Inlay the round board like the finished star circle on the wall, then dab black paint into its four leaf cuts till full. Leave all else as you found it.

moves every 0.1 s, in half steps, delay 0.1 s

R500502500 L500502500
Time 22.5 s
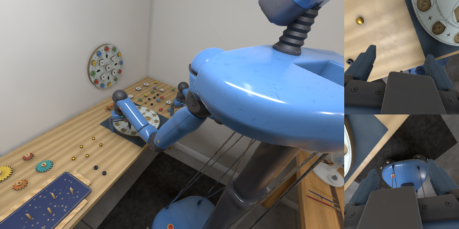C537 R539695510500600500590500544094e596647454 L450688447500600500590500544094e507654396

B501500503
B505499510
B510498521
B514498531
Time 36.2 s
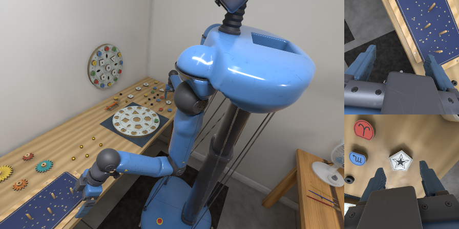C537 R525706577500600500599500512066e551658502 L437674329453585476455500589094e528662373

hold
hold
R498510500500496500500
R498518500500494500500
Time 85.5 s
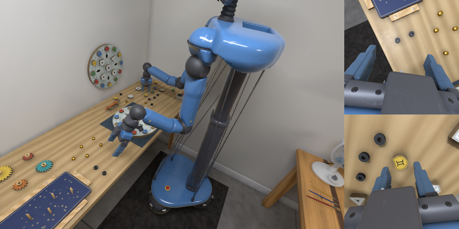C537 R471706595500600500401500486045e542655559 L451674398453585476455500589094e542662441

R502532500500498500500
R500532500
R500530500
R500524500
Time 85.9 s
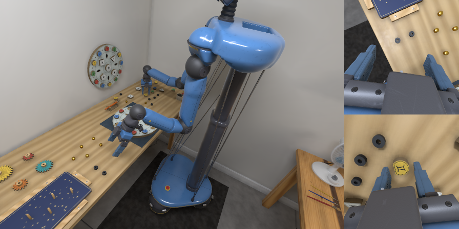C537 R471713595500600500401500484045e542655559 L451674398453585476455500589094e542662441

R500516500
R500508500
hold
R500502500500500500471
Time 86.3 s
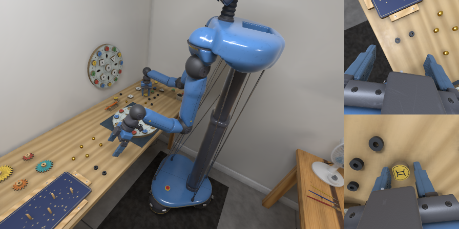C537 R471716595500600500401500484045e542655559 L451674398453585476455500589094e542662441

hold
hold
hold
hold
hold
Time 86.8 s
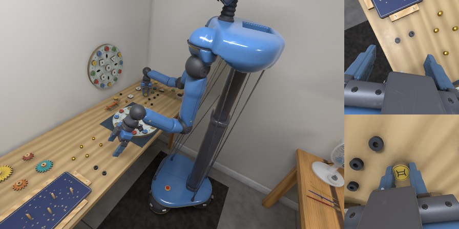C537 R471716595500600500401500484029e542655559 L451674398453585476455500589094e542662441

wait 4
R502502500
hold
hold
hold
R500492500
R500478498500502500500
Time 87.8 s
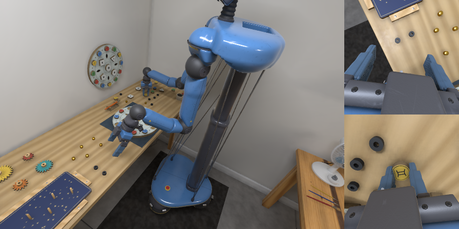C537 R471716595500600500401500484029e542655559 L451674398453585476455500589094e542662441

R500464490500508500500
R498454478500518500500
R495448460500534500500
R491450442500550500500
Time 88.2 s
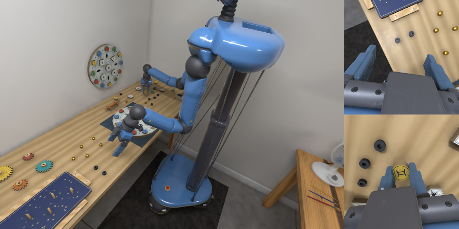C537 R471708593500600500400500491029e543655558 L451674398453585476455500589094e542662441

R491464424500564500500
R489478412498574500500
R490492408498580500500
R488500408498582500500
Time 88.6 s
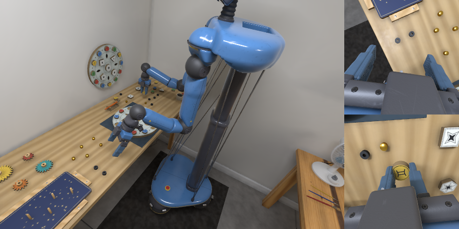C537 R469700577500600501407500536029e544656552 L451674398453585476455500589094e542662441

R490510406498584500500
R490516406498582500500
R489522412498578500500
R489524420500570500500
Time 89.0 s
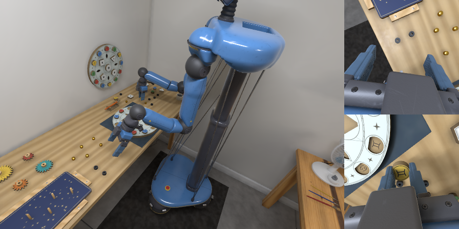C537 R466701554500600500452500588029e544657546 L451674398453585476455500589094e542662441

R491526436500556500500
R495524454498542502500
R496520474498526502500
R498514490500512500500
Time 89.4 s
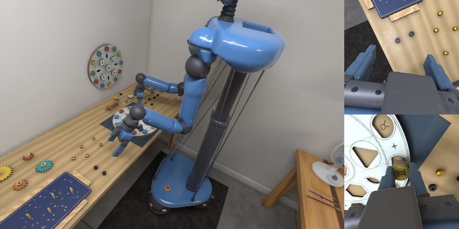C537 R464706541500600500489500599029e544657542 L451674397453585476455500589094e542662441

R500508496
hold
R500502500
hold
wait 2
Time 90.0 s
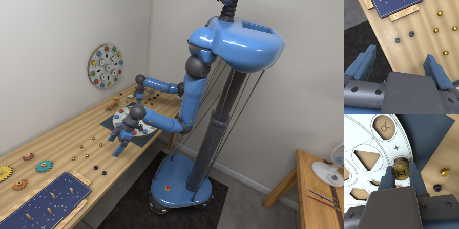C537 R464707540500600500491500600029e544657541 L451674398453585476455500589094e542662441

R500506502498506500500
R500512502498510500500
R500514500500508500500
R500516500
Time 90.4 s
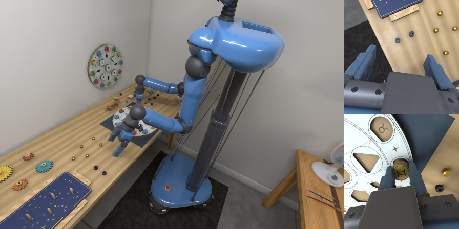C537 R464709540500600499496501600029e544657542 L451674398453585476455500589094e542662441

R500516500500502500500
R500514500
R500510500
R500508500
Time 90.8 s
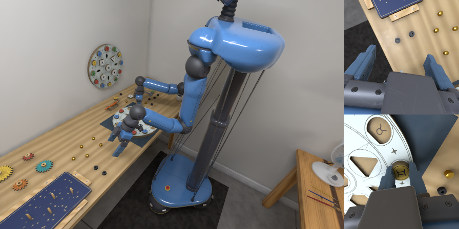C537 R464712540500600499498501600029e544657542 L451674398453585476455500589094e542662441

hold
hold
hold
R500502500500500500517
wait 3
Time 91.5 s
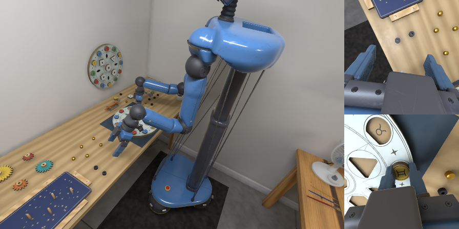C537 R464712540500600499498501600029e544657542 L451674398453585476455500589094e542662441

hold
hold
R500496500
R502484500
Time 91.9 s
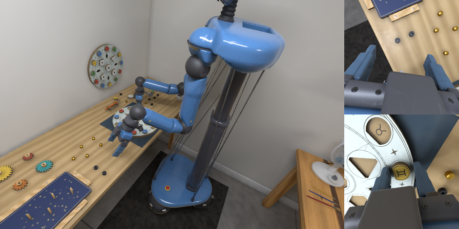C537 R464712540500600499498501600046e544657542 L451674398453585476455500589094e542662441

R506470510
R512460524500502500500
R521462546
R535474573500504500500
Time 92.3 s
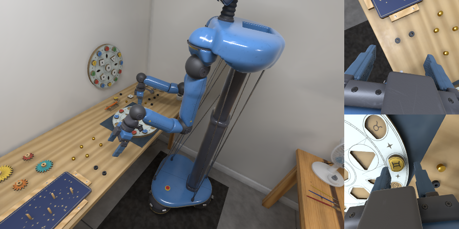C537 R466704544499600499498501600046e545657542 L451674397453585476455500589094e542662441

R546486595500504500513
R554496611500504500500
R558502619502506498500
R560502621502506498500
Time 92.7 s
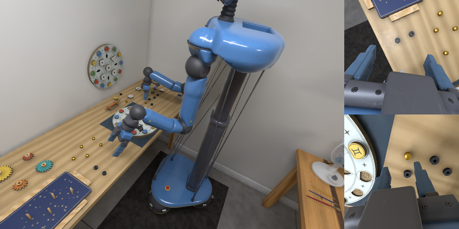C537 R475701562499600499501501600046e552659547 L451674398453585476455500589094e542662441

R558502621502506500500
R558504621502506500500
R558506621502506498500
R558506621502506498500
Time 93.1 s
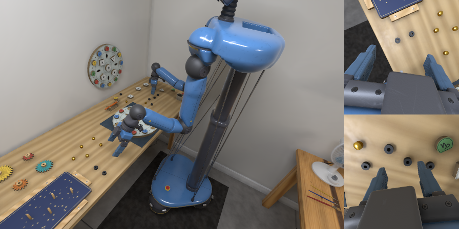C537 R488701589499600499506501600059e557660552 L451674398453585476455500589094e542662441

R558510621502504500500
R554514617502504500500
R548516603502504498500
R539516581502504498500
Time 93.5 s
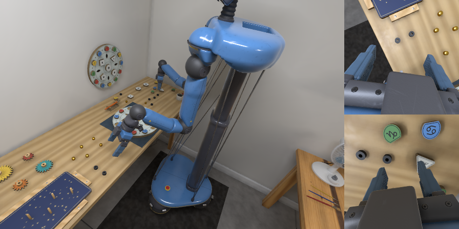C537 R502703618500600499510501600059e557659560 L451674398453585476455500589094e542662441

R525516554
R511512530500502500500
R506506512
R502502502502500500500
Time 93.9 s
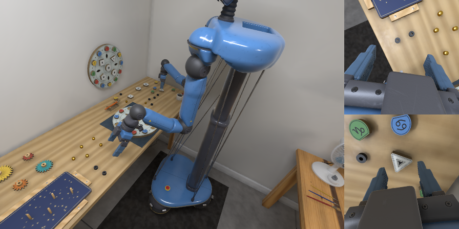C537 R507706628500600499512501599059e556657566 L451674398453585476455500589094e542662441

R500502500
hold
hold
R500510500500502500500
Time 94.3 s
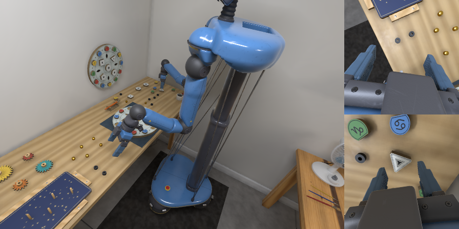C537 R507706628500600500512500599059e556657566 L451674398453585476455500589094e542662441

R500520500500504500500
R500528500
R500532500
R500532500
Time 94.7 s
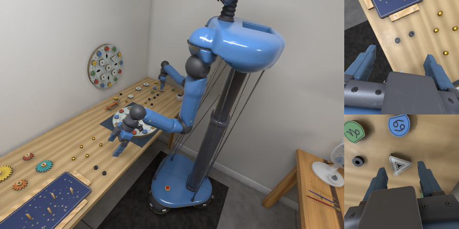C537 R507710628500600500513500599059e556657565 L451674398453585476455500589094e542662441

R500530500
R500524500
R500516500
hold
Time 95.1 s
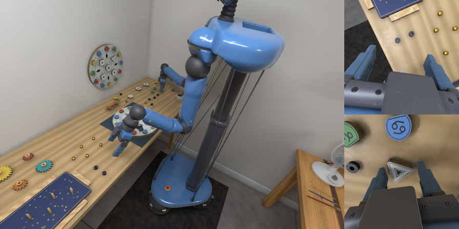C537 R507716628500600500513500599059e556658565 L451674398453585476455500589094e542662441

hold
R500502500500500500470
hold
hold
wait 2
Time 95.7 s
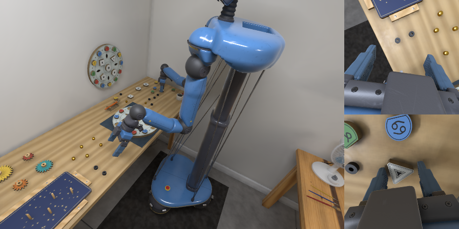C537 R507716628500600500513500599054e556658565 L451674398453585476455500589094e542662441

hold
hold
hold
R500490498
R498478496
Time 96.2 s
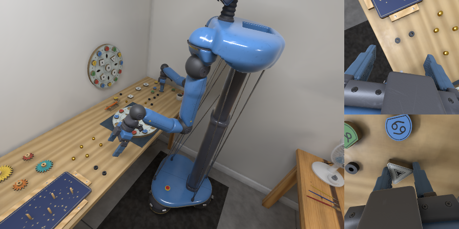C537 R507716628500600500513500599042e556658565 L451674398453585476455500589094e542662441

R494464486
R488452474500498500500
R477448450500494500500
R467452427498490500500
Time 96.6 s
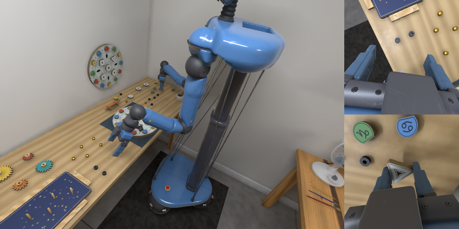C537 R505707624500600500512500599042e556658564 L451674398453585476455500589094e542662441

R460466409498488500500
R452480395500488500500
R448492389500488500500
R450500387498488500500
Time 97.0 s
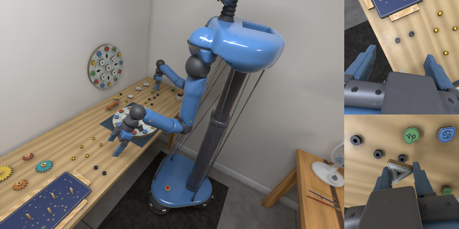C537 R497700606500600501505499600042e557660556 L451674398453585476455500589094e542662441

R448504387498486500500
R448504387498486500500
R448502387498486502500
R448502387498486502500
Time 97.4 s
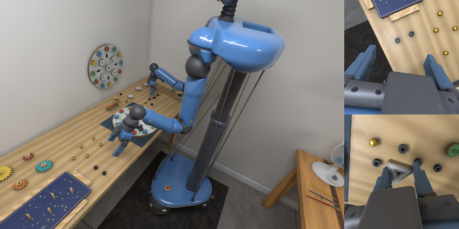C537 R484699578500600500493500600042e556660550 L451674398453585476455500589094e542662441

R446504387498488500500
R446504387500488500500
R446508387500486500500
R448516387498486500500
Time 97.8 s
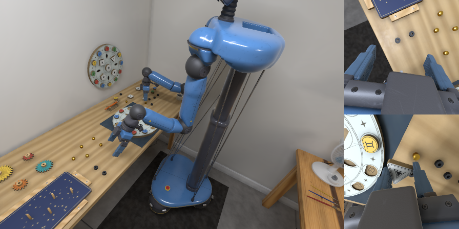C537 R472700553500600501483499599042e551659545 L451674398453585476455500589094e542662441

R450522393498488502500
R454526403498490502500
R463526421498490500500
R473526444
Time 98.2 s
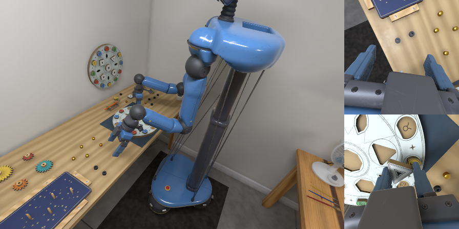C537 R462704531501600500474500597042e542656539 L451674398453585476455500589094e542662441

R483522466500496502500
R490514484
hold
hold
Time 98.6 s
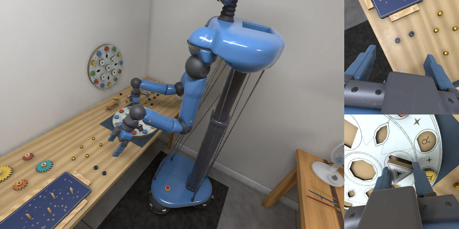C537 R459708525500600500472500596042e538655536 L451674398453585476455500589094e542662441

hold
hold
R500508500
R500512500
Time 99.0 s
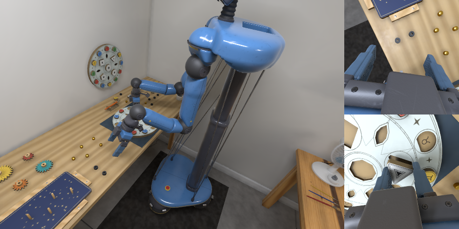C537 R459707525500600500472500596042e538655536 L451674398453585476455500589094e542662441

R500516500
R500516500
R500516500
R502514500
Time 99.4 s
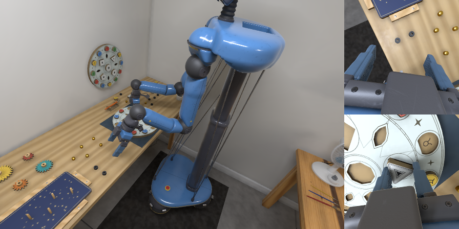C537 R459711525500600500472500596042e538655536 L451674398453585476455500589094e542662441

R500510500
R500508500
hold
hold
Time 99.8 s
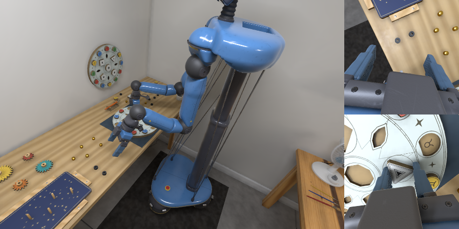C537 R459712525500600500472500596042e538655536 L451674398453585476455500589094e542662441

hold
R500502500500500500510
R500502500500500500509
hold
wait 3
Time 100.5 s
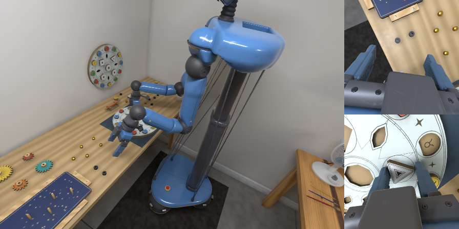C537 R459712525500600500472500596051e538655536 L451674398453585476455500589094e542662441

R500496500
R500486500
R502472502
R502460508500504500500
R506460522500512498500
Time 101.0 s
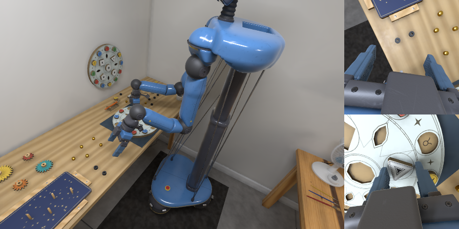C537 R459710525500600500472500596051e538655536 L451674398453585476455500589094e542662441

R511466542500522500500
R519480566500534500495
R526492592500546500500
R530500611500556500500
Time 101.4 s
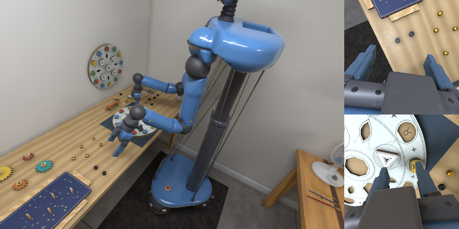C537 R461701534500600500488500599051e540656539 L451674397453585476455500589094e542662441

R534504619500562500500
R534504623500562500500
R534502623500564500500
R536502623502564498500
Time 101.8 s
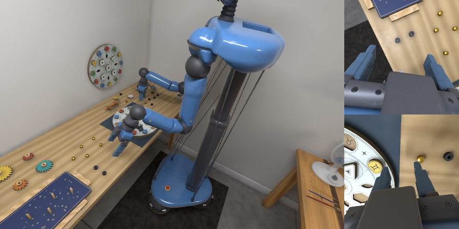C537 R468701556500600499527501596046e546658547 L451674398453585476455500589094e542662441

R536502625502564498500
R534502625502564500500
R534504625502564500500
R534506625500564500500
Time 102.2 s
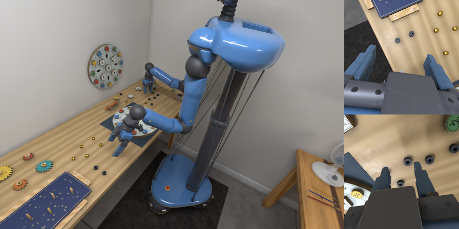C537 R477701587500600499574501567046e548658554 L451674398453585476455500589094e542662441

R532506625500564500500
R532510621502562498500
R532514617502558498500
R526516600502550500500
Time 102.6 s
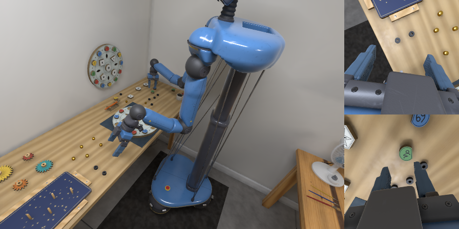C537 R483702611500600499595501530046e546655565 L451674398453585476455500589094e542662441

R521516576502540500500
R513514550502526500500
R506510526502514500500
R502506510
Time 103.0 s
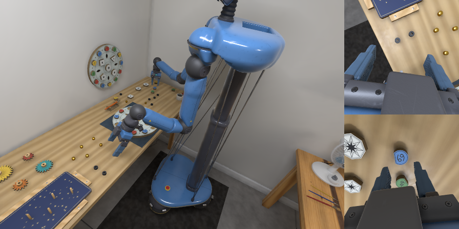C537 R489705630500600499600500496046e544651574 L451674398453585476455500589094e542662441

hold
hold
R500502500
hold
R500506500500502500500
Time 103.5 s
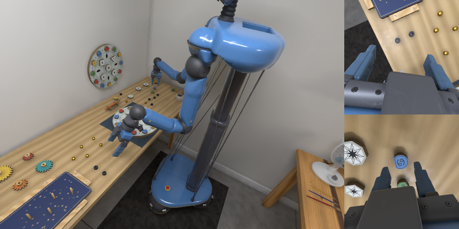C537 R490706633500600500600500492046e544651574 L451674398453585476455500589094e542662441

R500514500500506500500
R500524500500506500500
R500530500500504500500
R500532500
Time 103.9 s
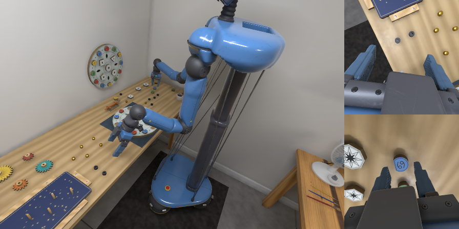C537 R490709633500600500599500488046e544651574 L451674398453585476455500589094e542662441

R500532500
R500528500
R500518500
R500512500
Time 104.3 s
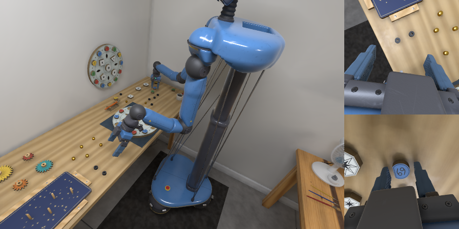C537 R490715633500600500599500488046e544651575 L451674398453585476455500589094e542662441

hold
hold
R500500500500500500471
hold
hold
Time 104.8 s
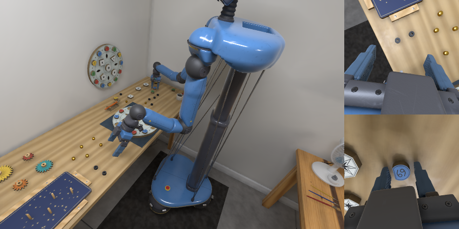C537 R490716633500600500599500488046e544651575 L451674398453585476455500589094e542662441

hold
hold
hold
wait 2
R500490498
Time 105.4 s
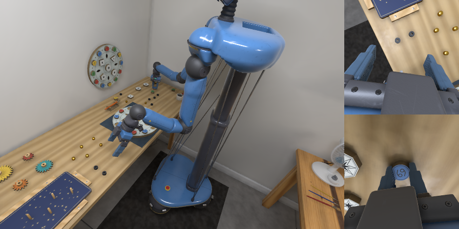C537 R490716633500600500599500488029e544651575 L451674398453585476455500589094e542662441

R500476494
R498458482500494500500
R499446462500486500500
R495446434500476500500
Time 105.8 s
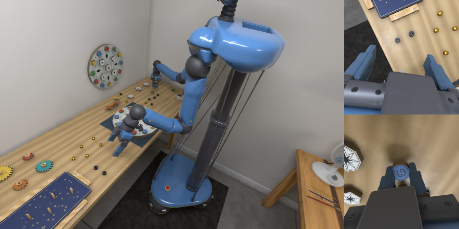C537 R489711631500600500599500490029e545652573 L451674398453585476455500589094e542662441

R494452406498466500500
R492468384498460500500
R492486370500454500500
R492498366500452498500
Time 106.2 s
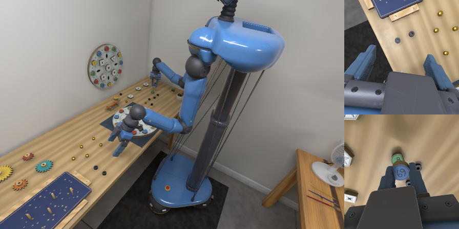C537 R488700612500600500599500513029e549657562 L451674398453585476455500589094e542662441

R490502366498452498500
R490504366498452500500
R492506366498452500500
R492508366498452500500
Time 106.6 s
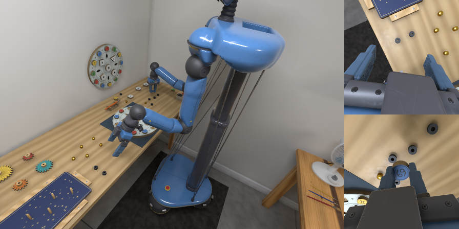C537 R486699583500600501588500547029e556660550 L451674398453585476455500589094e542662441

R490512366498452500500
R490520370498454500500
R492528378498456500500
R494530400498464500500
